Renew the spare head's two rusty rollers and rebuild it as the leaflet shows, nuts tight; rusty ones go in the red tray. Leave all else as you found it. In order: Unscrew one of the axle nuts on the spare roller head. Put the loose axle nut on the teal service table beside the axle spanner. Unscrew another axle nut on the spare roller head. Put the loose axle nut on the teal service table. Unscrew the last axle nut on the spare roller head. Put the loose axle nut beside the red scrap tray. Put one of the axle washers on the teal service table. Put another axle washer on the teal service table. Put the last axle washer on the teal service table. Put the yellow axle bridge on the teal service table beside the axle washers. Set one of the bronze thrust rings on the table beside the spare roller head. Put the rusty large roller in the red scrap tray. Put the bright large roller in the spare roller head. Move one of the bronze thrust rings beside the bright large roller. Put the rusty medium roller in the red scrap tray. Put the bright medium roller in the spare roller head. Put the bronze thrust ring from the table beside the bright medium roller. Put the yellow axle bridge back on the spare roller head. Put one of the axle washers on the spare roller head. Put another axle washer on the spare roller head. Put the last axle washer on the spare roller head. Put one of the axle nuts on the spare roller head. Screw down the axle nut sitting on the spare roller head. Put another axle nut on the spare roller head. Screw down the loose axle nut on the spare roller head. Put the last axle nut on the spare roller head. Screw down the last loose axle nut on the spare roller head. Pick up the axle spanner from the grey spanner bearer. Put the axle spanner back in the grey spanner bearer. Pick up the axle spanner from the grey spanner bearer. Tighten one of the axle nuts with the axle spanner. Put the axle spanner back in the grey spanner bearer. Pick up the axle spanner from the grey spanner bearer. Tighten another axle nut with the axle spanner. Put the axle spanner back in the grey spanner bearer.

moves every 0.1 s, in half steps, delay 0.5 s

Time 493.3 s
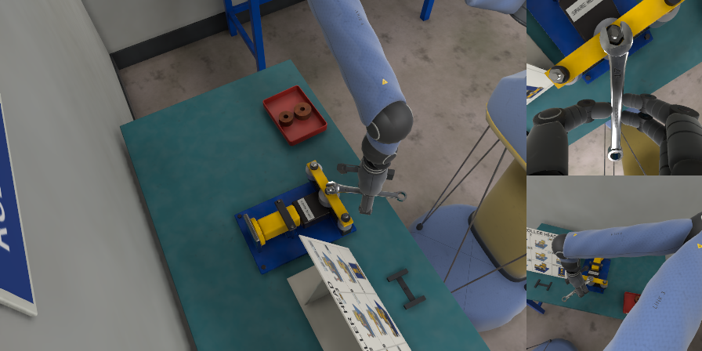C559 R547768392501600507520493598012t500485656i515519661m485519662e511632474

Rt500502498i500499500m500499500
hold
hold
R502500500m500499500
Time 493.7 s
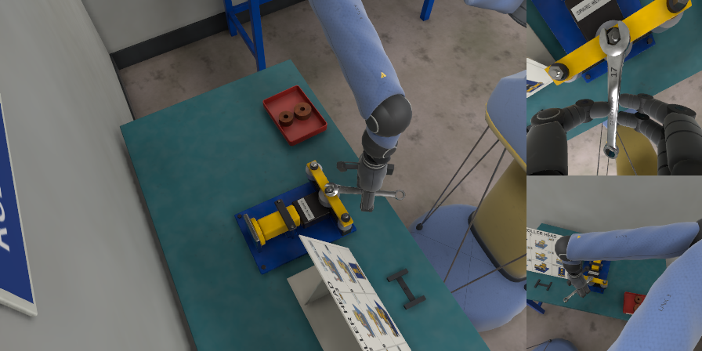C559 R546767393501600506516494599010t500483657i515515659m485515660e511632476

Rt500502499i500499500
hold
hold
R506496499
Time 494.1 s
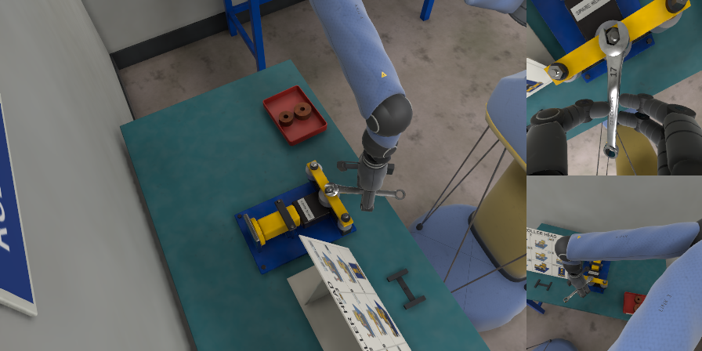C559 R546767393501600506515494599011t500482657i515516660m485516660e511632477

R508496499
R514498500
R522498502
R526492503
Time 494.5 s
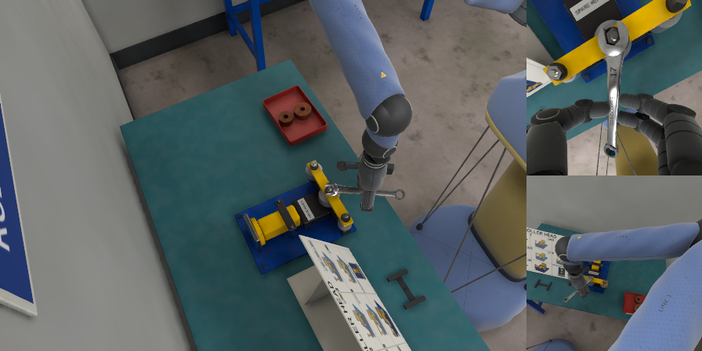C559 R546768393501600506515494599011t500482658i515516660m485516661e511632477

R524488502
R514478500t500504498i500498500m500498500
R507470495e506480509
R510470479e506478491
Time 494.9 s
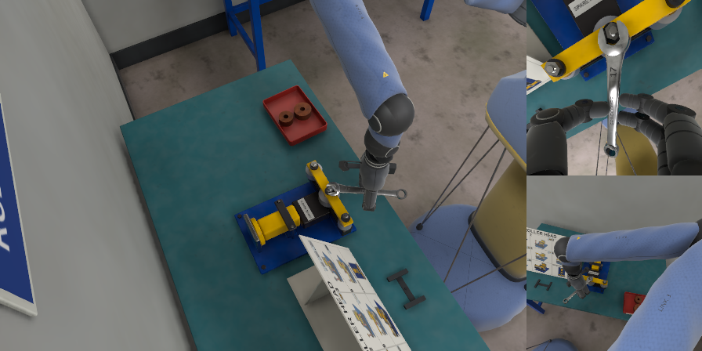C559 R549768393501600506515494599011t500482658i515516660m485516661e511632476

R515474462500504498500e503484470
R515482448500514498500
R516490442500524500500
R518496442500530500500
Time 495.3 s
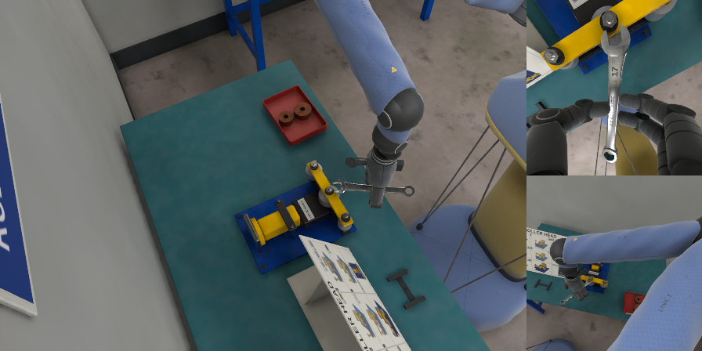C559 R552764394501600505516495599011t500483658i515516661m485516661e512629476

R520496443500534500500
R520496443500534500500e501506445
R520496443500534502500
R519496440500534502500
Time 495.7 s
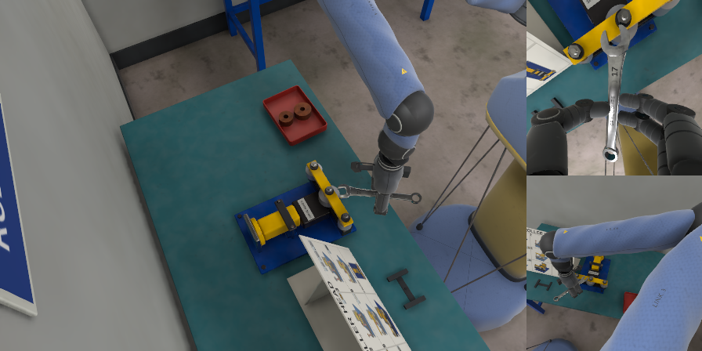C559 R555760383502600505526494597011t500483658i515516661m485516661e512627466

R519498440500534500500
R518498442498534500500
R518498442498534500500
R518498442500532500500e504508452
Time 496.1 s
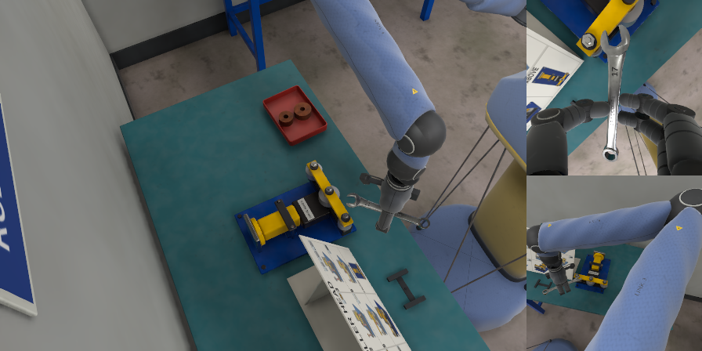C559 R558760371503600505550494587011t500483658i515516661m485516661e512628453

R520500443500532500500
R521502441500532502500
R520510443498532502500
R517520448498528502500
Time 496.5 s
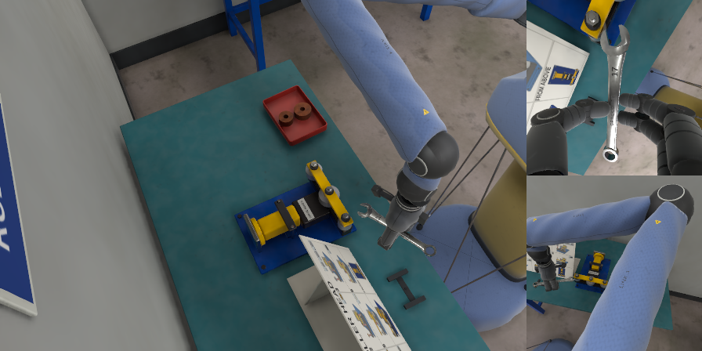C559 R562760357505600504571494570011t500483658i515516661m485516661e512631441

R514530456498522502500
R514540464497516504500
R511548471497512504500e505536462
R510554479499506504500
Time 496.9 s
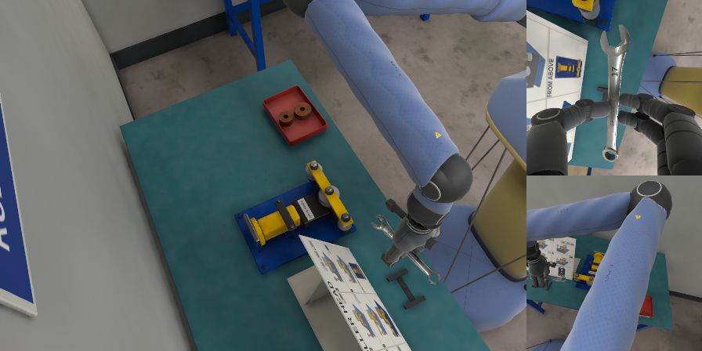C559 R566761345505600503586494551011t500483658i515516661m485516661e514634429

R507554483497502504500
R508556487497500504500
R506556489497500504500
R506552491497500506500
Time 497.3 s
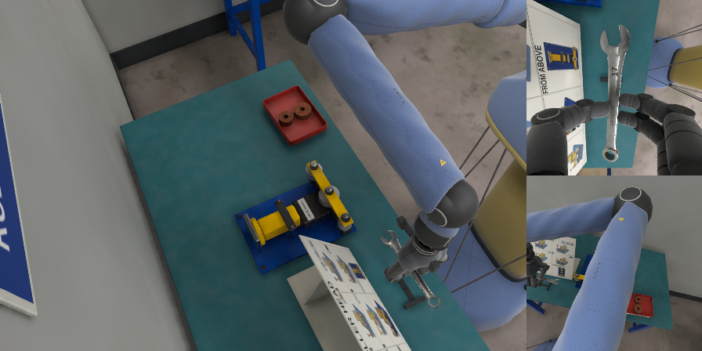C559 R568771337504600502592496539011t500483658i515516661m485516661e515641420

R505548495496500510500e504530478
R507540497496500510500e503522482
R504528499497500508500
R504512499
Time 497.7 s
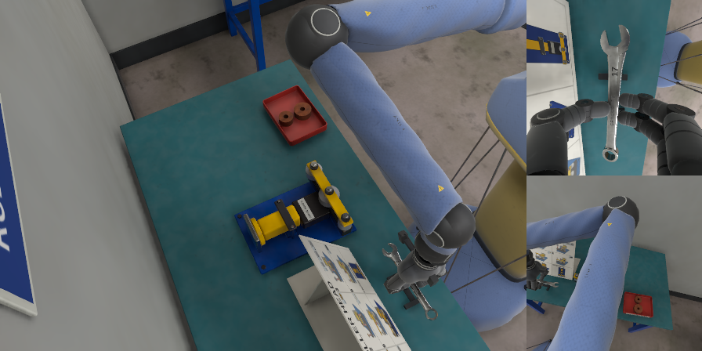C559 R569784333502600501593498538011t500483658i515516661m485516661e515651414

hold
hold
R502502500500498502500t500502500i500499500m500498500
Rt500500501i500499500m500499500
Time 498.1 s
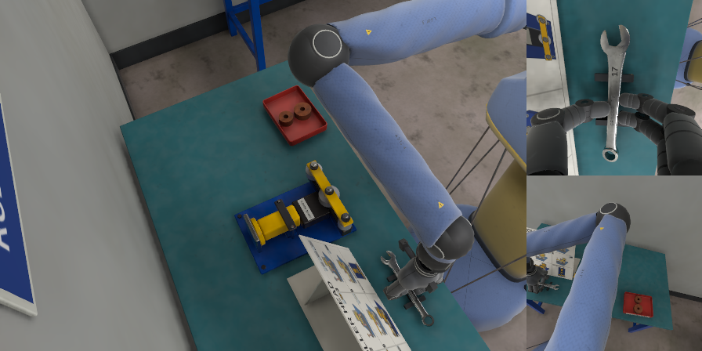C559 R569793333496600498593505538011t500483657i515516661m485516662e516656409

R504500501500500500500t500498500i500501500m500502500
R502498500t500497500i500503499m500503499
Rt500496500i500504500m500504500
R502498498t500492500i500509499m500508499
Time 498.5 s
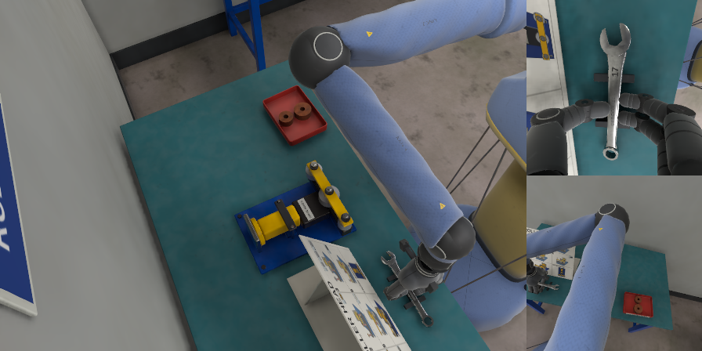C559 R569793333495600498592506538011t500483657i515516661m485516662e516656409

Rt500494501i500506499
Rm500504499
R502500498m500501499
R500504498503498494500
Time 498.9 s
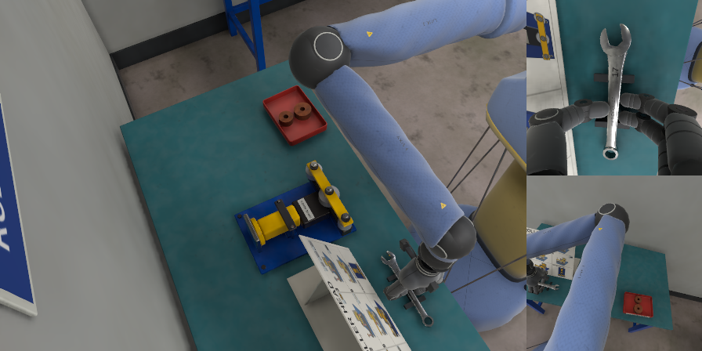C559 R569793333495600498592506538016t500480657i515519661m485519662e516656409

R501508496504496489500
R501506496
hold
R502498500502500500500
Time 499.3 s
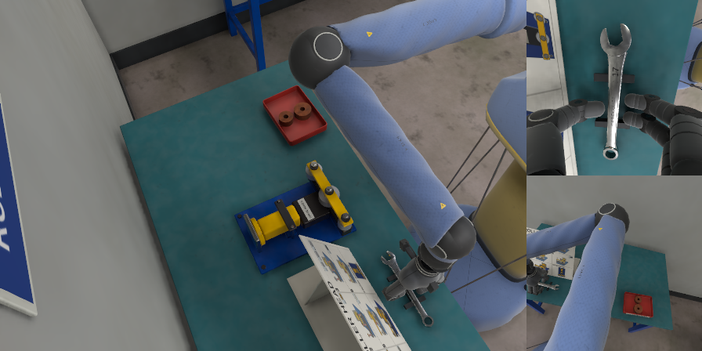C559 R570793333495600498592506538028t500474658i515525660m485525661e516657409

Rt500505501i500496500m500496500
Ri500495500m500495500
Rt500505500i500495500m500495500
Rt500503500i500495500m500495500
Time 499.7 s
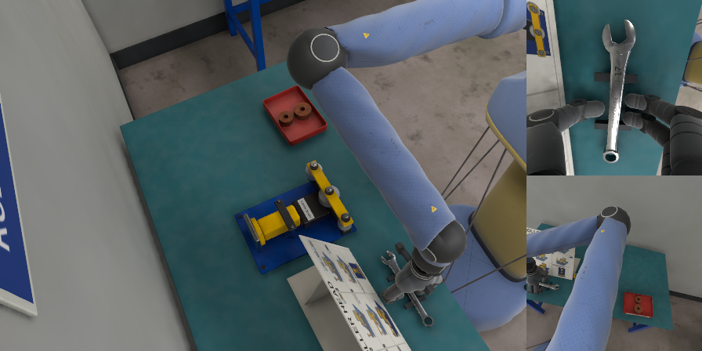C559 R569795332500600499592500540028t500474658i515525660m485524660e515659411

Rt500503500i500495500m500495500
Ri500495500m500495500
Rt500499500i500499500m500499500
Rt500502497i500497498m500497498
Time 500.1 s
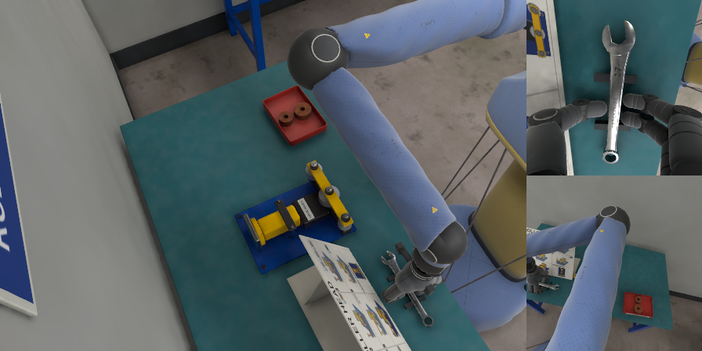C559 R569795332500600500592500540020t500479659i515521660m485520660e515658410

R502498498t500506495i500495496m500495496
Rt500510495i500493496m500493496
hold
Ri500492497m500493497
Rm500492497
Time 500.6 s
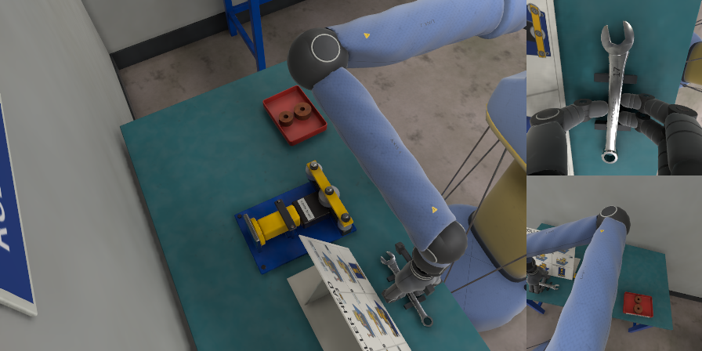C559 R569795332500600500592500540016t500479659i515518661m485517661e515658410

hold
hold
R502488498
R502476498
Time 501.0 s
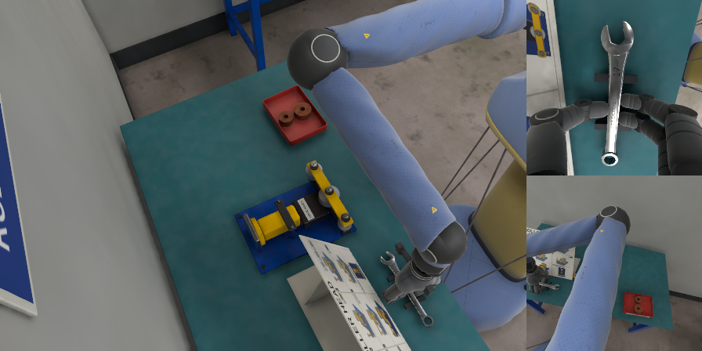C559 R569795332500600500592500540013t500481657i515517659m485516659e515658410

R502468500
R502464500
R501456504
R499446508e499458520
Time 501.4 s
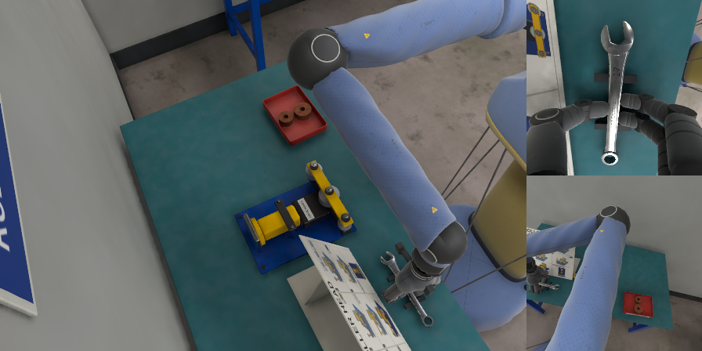C559 R569794332500600500592500540012t500481658i515517660m485516660e515658410

R496426513e499442530
R492410521500494500500e499436542
R487412540502476500500e493434562
R480426557502454498500e493436576
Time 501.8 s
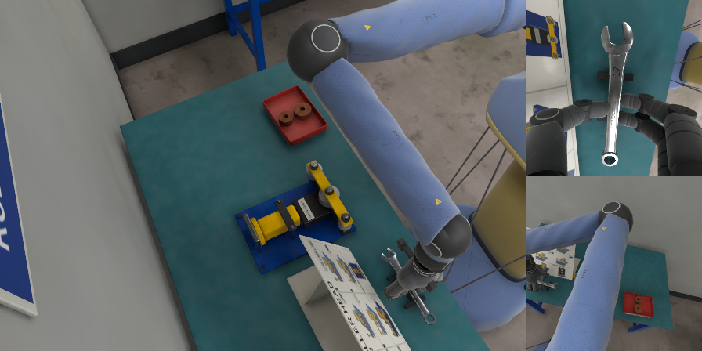C559 R569786333500600500592500540012t500481658i515516660m485516660e515653413

R473452572502434498500e491450584
R470478580502420500500e489468587
R470492580502416500500e491474584
R470496578502416498500e493480586
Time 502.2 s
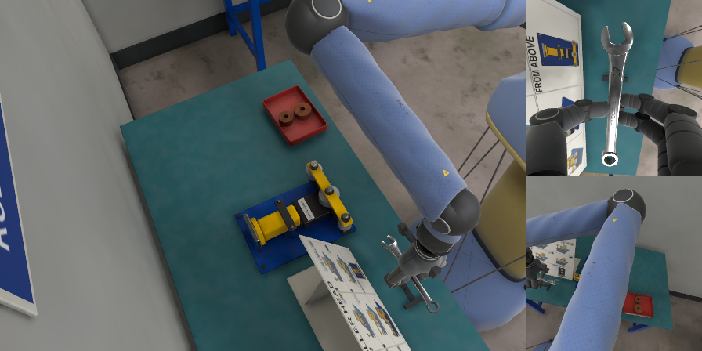C559 R567769339500600499588501547012t500481658i515516660m485516660e515638422

R472496576502416500500e493486586
R474498577500418500500e497488587
R472496576500420500500e501486587
R473496574502420500500e501490586
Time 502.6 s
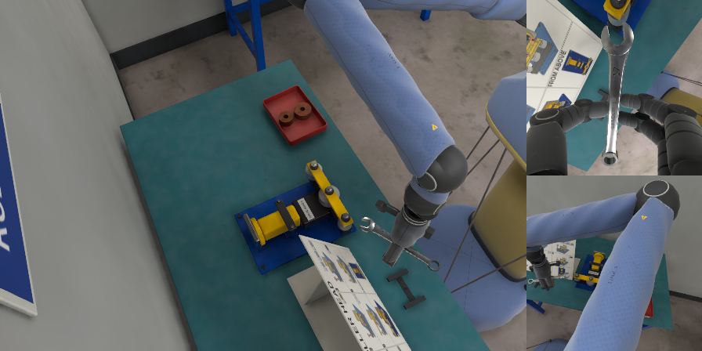C559 R560763356500600500549500587012t500481658i515516660m485516660e513629440

R473496572502420500500e503494586
R473498572500422500500e509492589
R475496573500424500500
R475496573502424500500
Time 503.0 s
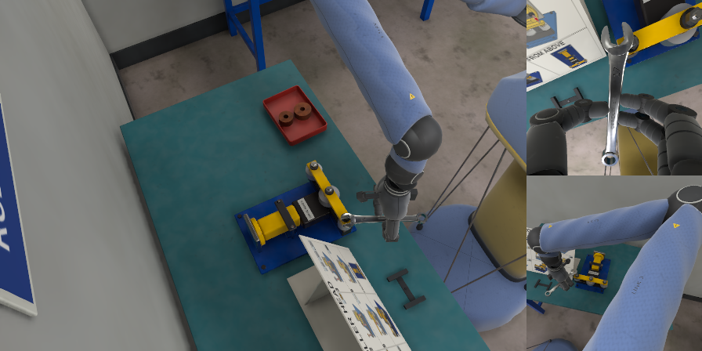C559 R553763373500600499487501599012t500481658i515516660m485516660e512625459

R473498572502424502500
R474504567502432502500e514504580
R477518561503454505500e510512561
R481522539503476507500i500491495e496544544
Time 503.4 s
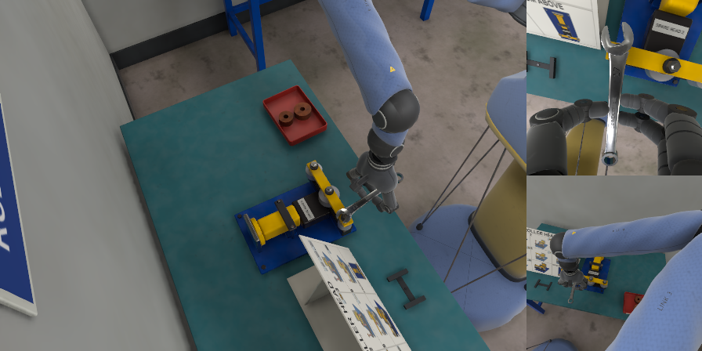C559 R547763390501600499433501574012t500481658i515516660m485516660e514624479

R489514504e489548518
R497506483e490528490
R503500482502500502500e494508489
R503496492
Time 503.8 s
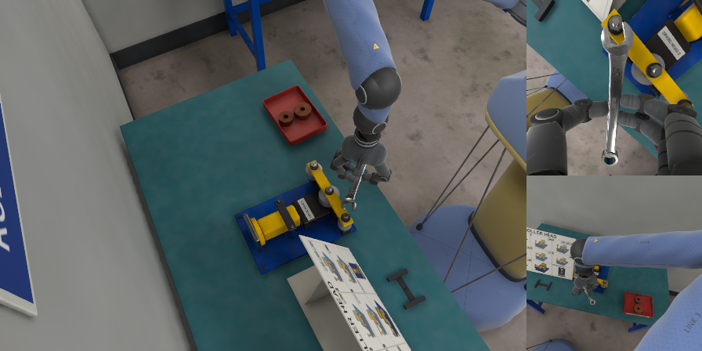C559 R540765406499600500406499534012t500481658i515516660m485516660e517625495

hold
hold
R501494494
R500490488
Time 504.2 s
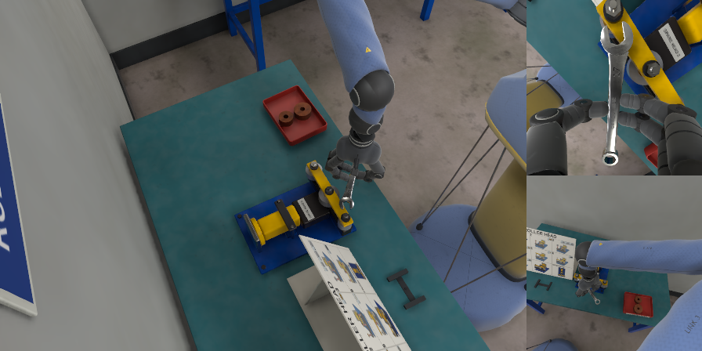C559 R538767405497600501405497531012t500481658i515516660m485516660e515631495

R500492488500498500500
R502498490
R503500492
R503498494
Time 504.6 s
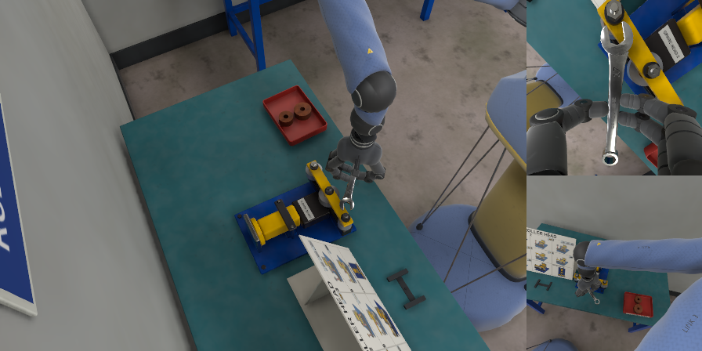C559 R538767405497600501405496531012t500481658i515516660m485516660e515631495

R503496494
R505498495500502502500
R507498493500506500500
R508498491500508500500
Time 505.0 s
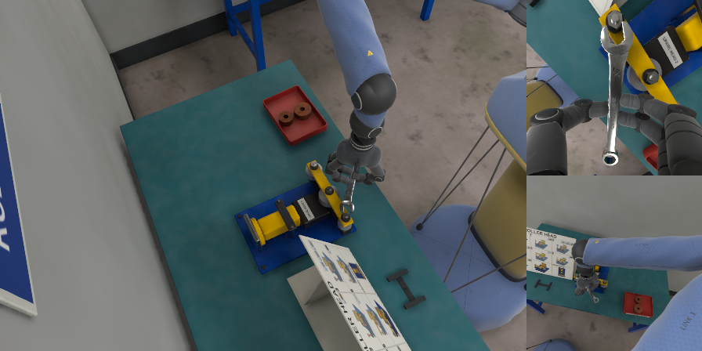C559 R538767403497600501405497530012t500481658i515516660m485516660e514630493

hold
hold
hold
R509498495500508500500
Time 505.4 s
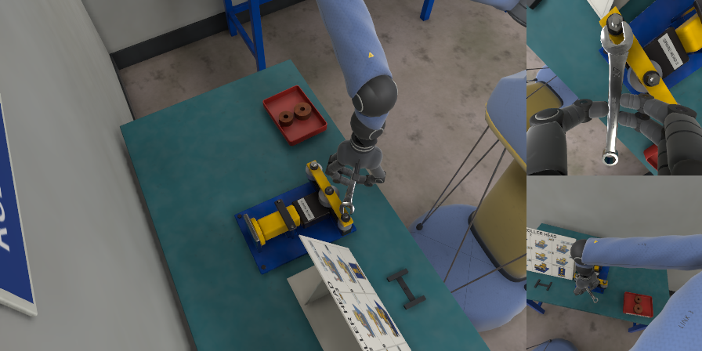C559 R539767402497600501405496532012t500481658i515516660m485516660e514631491

R512498492500514500500
R505498493500504500500
R497498495500494500500
R494498497500492500500
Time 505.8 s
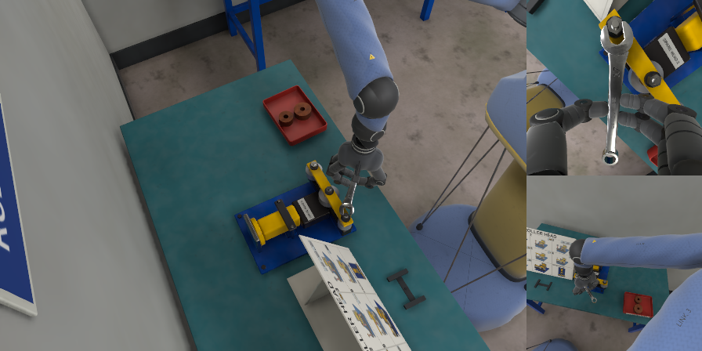C559 R539767401497600501406496534012t500481658i515516660m485516660e514631491

R498498498500494500500
R503496494500500500500
R505496493500504500500
hold
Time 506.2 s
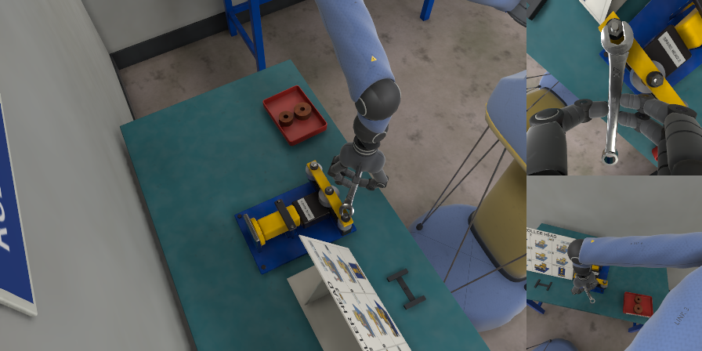C559 R539767400497600501407496537012t500481658i515516660m485516660e513631489

R504498499
hold
hold
R504498499500502502500
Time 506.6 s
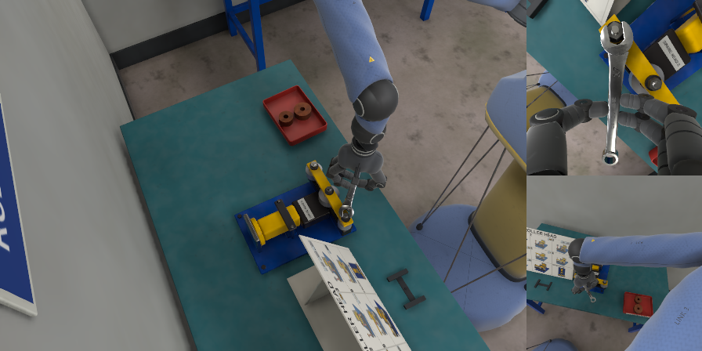C559 R539767399497600501407497536012t500481658i515516660m485516660e513631488

R505498497500504502500
R503498496500500500500
R498500500500494500500
R500500500500496500500
R504498499500502500500
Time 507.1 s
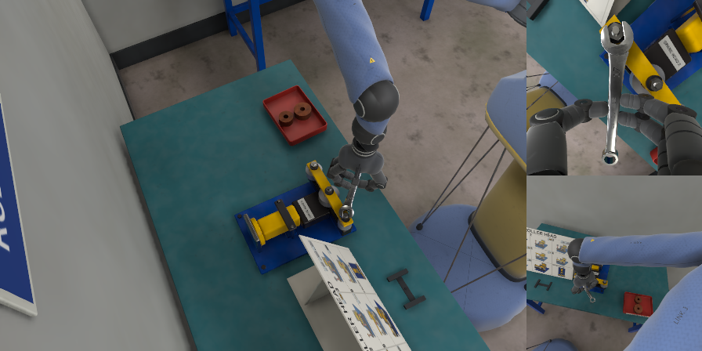C559 R539767399497600501407497537012t500481658i515516660m485516660e513631488

hold
hold
hold
hold
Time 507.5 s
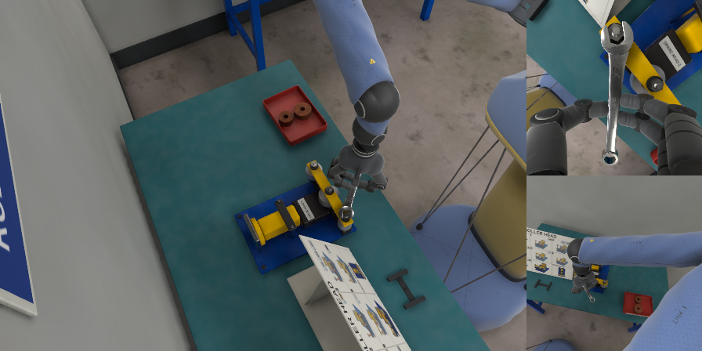C559 R539768399497600501407496536012t500481658i515516660m485516660e513632488

R522498490500526502500e497498481
R540498479502550502500
R546496470502556502500
R545496463502558502500t500507497m500491495
R539496460504558503500
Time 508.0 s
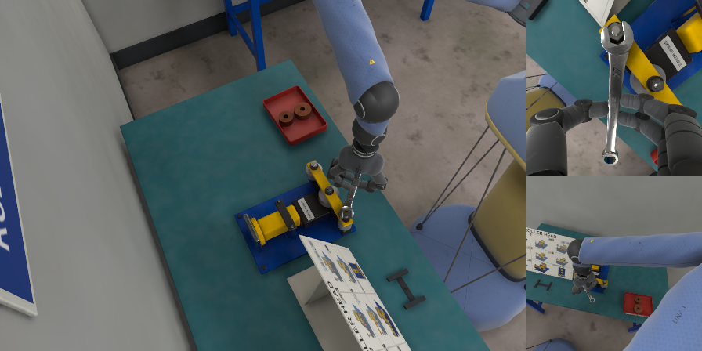C559 R539768399497600501407496537012t500481658i515516660m485516660e513632488

R534498457504556503500e496498428
R529498452504554503500
R523496449504552503500
R517496452504548503500
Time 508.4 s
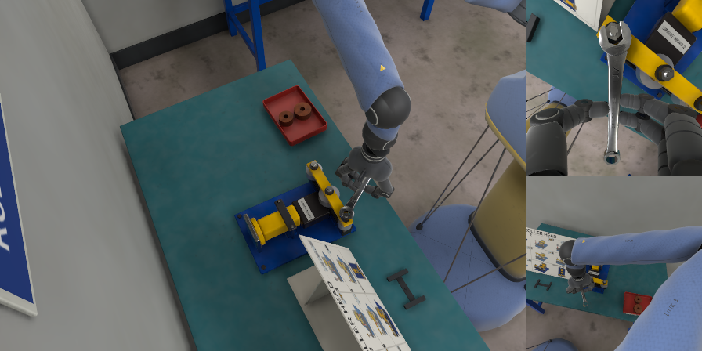C559 R546768395496600503425495566012t500482658i515516660m485517660e511632476

R512496455504542501500t500505499m500488494
R506496454504538501500
R504496456504536501500t500506496i500491496m500488495
R500496455502534500500e501506470
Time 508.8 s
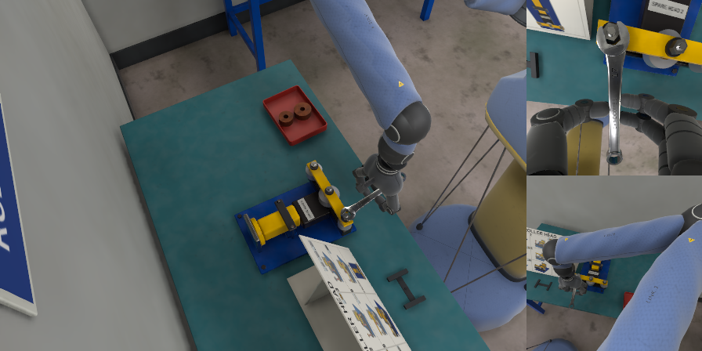C559 R553768387497600508459492591012t500483657i515517660m485518660e511632461

R497496457502534500500e500506476
R495496459502530500500e503506474
R492498464502524500500
R493496472502514500500t500504498
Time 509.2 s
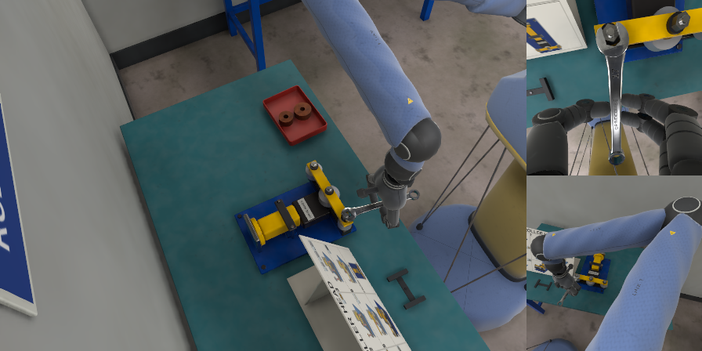C559 R556768380499599511490489599013t500484658i515518660m485520661e510633452

R493494481500506500500
hold
hold
R497496495494492501500
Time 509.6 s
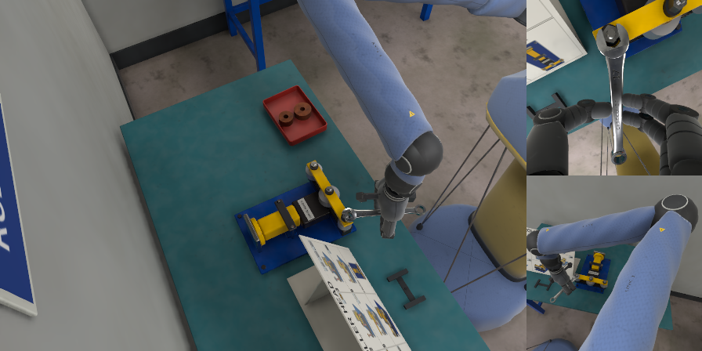C559 R556768374502599513513487598013t500486656i515520661m485522662e511634447

R499496504487484502500
R498496510490482500500
R498496512494484501500t500505497m500488494
R499496506496490501500m500490495
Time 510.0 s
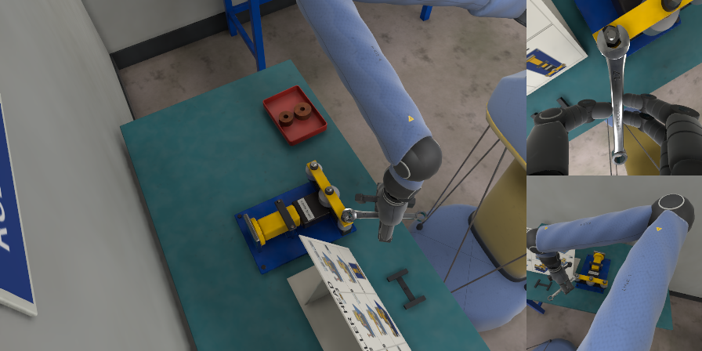C559 R556768373502599513517487598013t500487656i515520661m485523662e510635447

Ri500492496m500491496
hold
hold
R504496499502502500500
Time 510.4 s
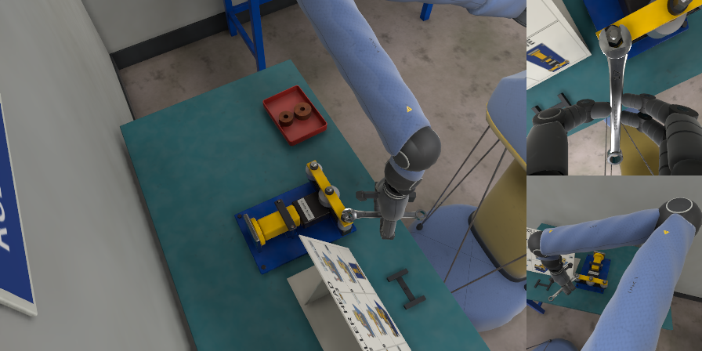C559 R555768375500600506507494600012t500484657i515518661m485518661e510635454

R507496497
R514498498500502500500
R522498504
R525492506t500508496
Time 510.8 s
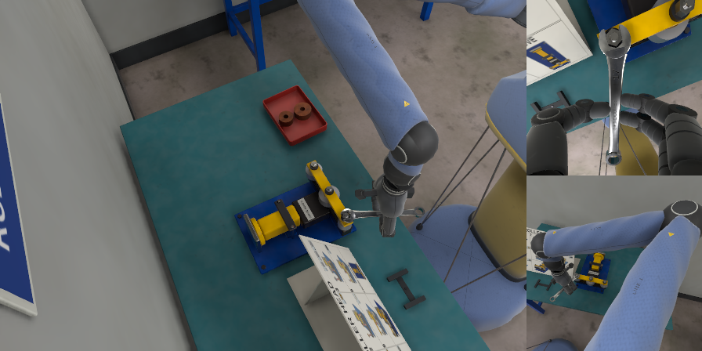C559 R555768375500600505504495600012t500483657i515518661m485518661e510635455

R524486504
R516480501
R507472495e505480505
R506472477500504498500e508482489
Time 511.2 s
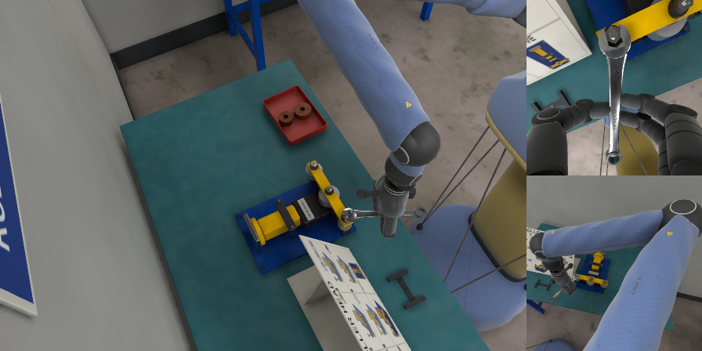C559 R557768375500600506506494600012t500483657i515518661m485518661e510635454

R510478455500512498500e508490467
R514488431502540500500
R517494416500568500500
R518496412500582500500
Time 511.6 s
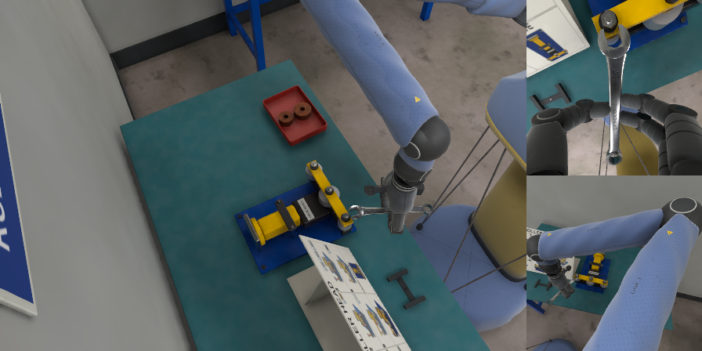C559 R561765376500600505506495600012t500483657i515518661m485518661e511632454

R517500414500588502500e503526440
R520510412500586502500e503536436
R519526414498580502500e503546438
R516552430497560504500
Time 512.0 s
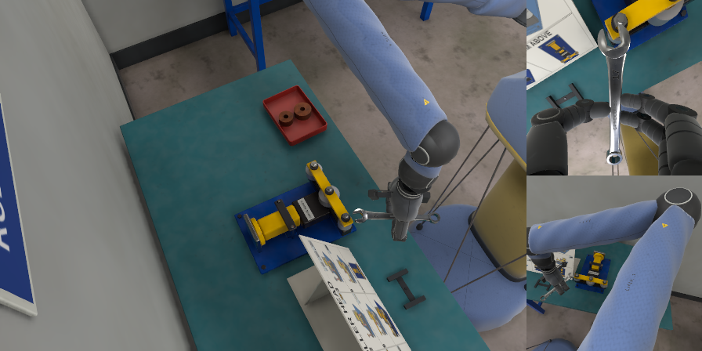C559 R563762365502600506528494596012t500483657i515518661m485518661e512632442

R513574448497538506500t500508495m500492497
R510588465495518505500
R508588479495504505500
R506576489e500554480
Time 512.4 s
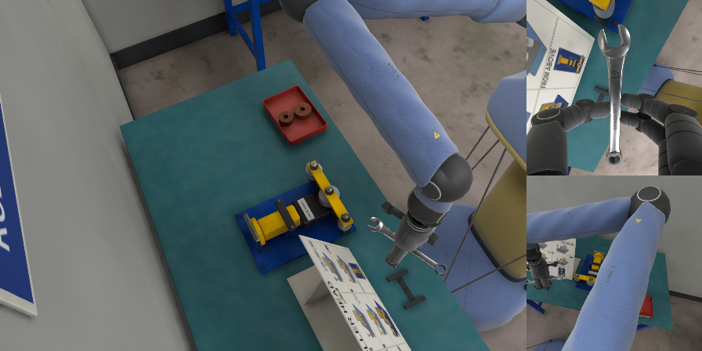C559 R566764345505600504580494559012t500483657i515518661m485518661e513639427

R505560493e500542486
R503542496500500500500e499534494
R502528500500500498500
R502512500
